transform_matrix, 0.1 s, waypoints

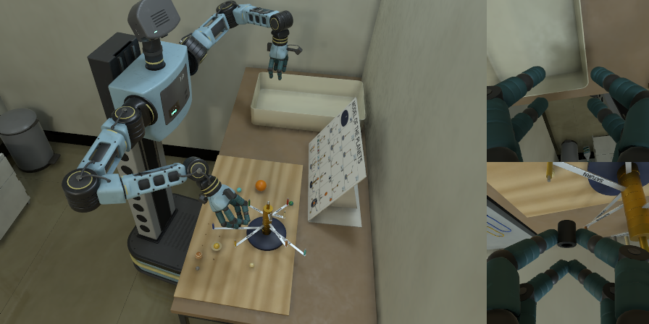R 485 -333 188, 66 -7 -75, 10 99 0, 13, tips 18 -15 130, 19 14 130, -19 6 130, -19 -6 130. L 387 370 272, 0 0 -100, 0 -100 0, 43, tips 19 30 131, 19 -29 131, -19 -29 131, -19 29 131. Base. Camera 739 -1008 1175, -24 66 -71, 94 34 0
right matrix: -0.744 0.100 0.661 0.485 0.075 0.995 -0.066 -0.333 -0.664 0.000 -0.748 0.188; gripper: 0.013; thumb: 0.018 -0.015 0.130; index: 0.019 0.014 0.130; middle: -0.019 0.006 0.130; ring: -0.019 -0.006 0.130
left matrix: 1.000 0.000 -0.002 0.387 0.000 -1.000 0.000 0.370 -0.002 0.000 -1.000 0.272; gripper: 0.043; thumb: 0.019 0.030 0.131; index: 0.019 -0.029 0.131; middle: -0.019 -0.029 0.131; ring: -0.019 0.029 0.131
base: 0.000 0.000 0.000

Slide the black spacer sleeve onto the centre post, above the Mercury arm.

right matrix: -0.743 0.029 0.668 0.536 0.020 1.000 -0.022 -0.255 -0.669 -0.003 -0.744 0.221; gripper: 0.000; thumb: 0.018 -0.009 0.128; index: 0.019 0.002 0.125; middle: -0.019 -0.005 0.125; ring: -0.019 0.005 0.125
left matrix: 1.000 0.000 -0.002 0.387 0.000 -1.000 -0.001 0.371 -0.002 0.001 -1.000 0.272; index: 0.019 -0.029 0.132; middle: -0.019 -0.029 0.132; ring: -0.019 0.029 0.132
base: 0.000 0.001 0.000
